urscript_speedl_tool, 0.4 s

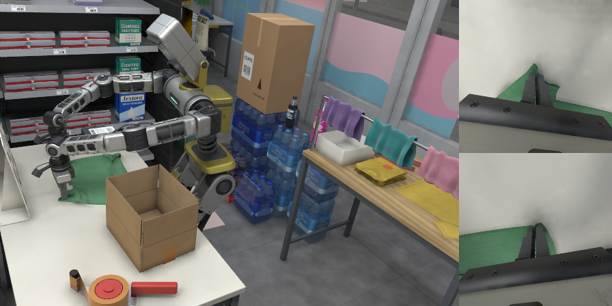R -587 941 1575, 18 98 11, -52 0 85, 4. L -517 941 1326, 4 100 3, -52 0 85, 4. Base. Camera 956, 5 46 89, 99 -12 0

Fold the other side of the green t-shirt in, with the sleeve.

speedl(in_tool([-0.009, 0.001, -0.011, 0.00, 0.32, 0.11]), a=5) # right
rq_move(240) # right
speedl(in_tool([-0.014, 0.001, -0.034, 0.00, 0.23, 0.10]), a=5) # left
rq_move(241) # left
set_base([0.000, 0.000, 0.000])
